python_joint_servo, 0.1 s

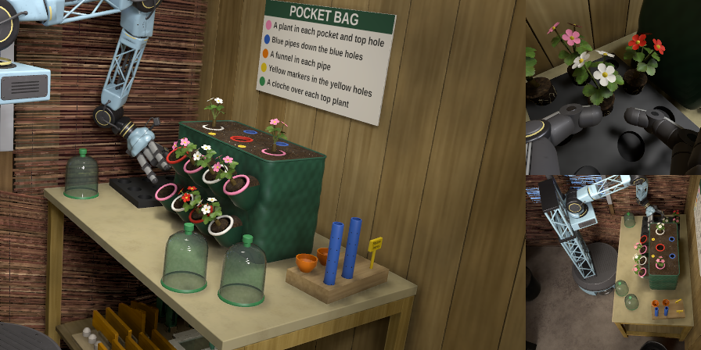R joints 11 71 24 108 65 -74 77, 716 -104 90, 38 -73 -57, -89 -46 0, 27, tips 0 -26 158, 30 125 157, 0 24 160, -30 125 157. Torso joints 610. Camera -953 -1412 682, 84 47 -27, 52 -85 11
arm.servo_j([0.190, 1.246, 0.416, 1.881, 1.140, -1.297, 1.336])
arm.gripper.move(0.027)
arm.move_thumb(0.000, -0.026, 0.158)
arm.move_index(0.030, 0.125, 0.157)
arm.move_middle(0.000, 0.024, 0.160)
arm.move_ring(-0.030, 0.125, 0.157)
torso.move(0.610)

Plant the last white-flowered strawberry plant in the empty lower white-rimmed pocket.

arm.servo_j([0.205, 1.279, 0.409, 1.812, 1.119, -1.269, 1.296])
arm.gripper.move(0.024)
arm.move_thumb(0.000, -0.024, 0.158)
arm.move_middle(0.000, 0.022, 0.159)
